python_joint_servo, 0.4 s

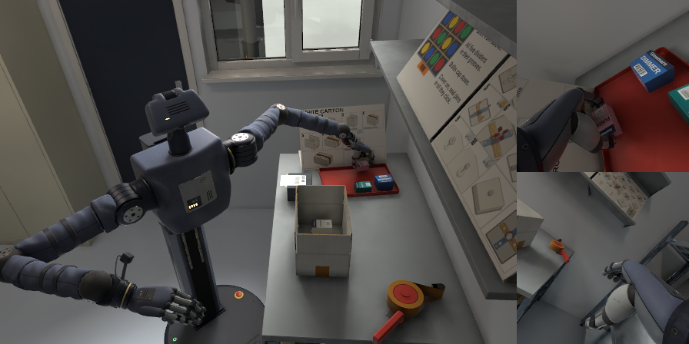R joints -11 88 18 123 113 -33 -22, 479 -261 286, 35 35 -87, 62 61 50, 88, tips 15 -5 124, 21 99 125, 4 99 125, -13 99 122, -28 99 105. L joints 93 120 -116 68 87 -32 16, 144 848 46, 0 0 -100, -47 -88 0, 55, tips 15 -12 124, 24 -82 125, 6 -82 125, -10 -40 62, -21 -39 56. Torso joints 733. Base. Camera 1068 -416 1095, -67 47 -57, 62 78 -8
right.servo_j([-0.190, 1.531, 0.316, 2.153, 1.965, -0.568, -0.382])
right.gripper.move(0.088)
right.move_thumb(0.015, -0.005, 0.124)
right.move_index(0.021, 0.099, 0.125)
right.move_middle(0.004, 0.099, 0.125)
right.move_ring(-0.013, 0.099, 0.122)
right.move_little(-0.028, 0.099, 0.105)
left.servo_j([1.630, 2.087, -2.030, 1.184, 1.517, -0.551, 0.287])
left.gripper.move(0.055)
left.move_thumb(0.015, -0.012, 0.124)
left.move_index(0.024, -0.082, 0.125)
left.move_middle(0.006, -0.082, 0.125)
left.move_ring(-0.010, -0.040, 0.062)
left.move_little(-0.021, -0.039, 0.056)
torso.move(0.733)
base.move(0.000, 0.000, 0.000)

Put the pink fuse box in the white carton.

right.servo_j([-0.191, 1.534, 0.313, 2.153, 1.968, -0.563, -0.383])
right.gripper.move(0.089)
right.move_thumb(0.016, -0.004, 0.124)
right.move_ring(-0.012, 0.098, 0.122)
left.servo_j([1.540, 2.225, -1.730, 1.449, 1.538, -0.748, 0.117])
left.gripper.move(0.040)
left.move_thumb(0.016, -0.033, 0.121)
left.move_index(0.023, -0.070, 0.125)
left.move_middle(0.005, -0.071, 0.123)
left.move_ring(-0.010, -0.040, 0.059)
left.move_little(-0.021, -0.039, 0.053)
base.move(0.000, 0.000, -0.001)
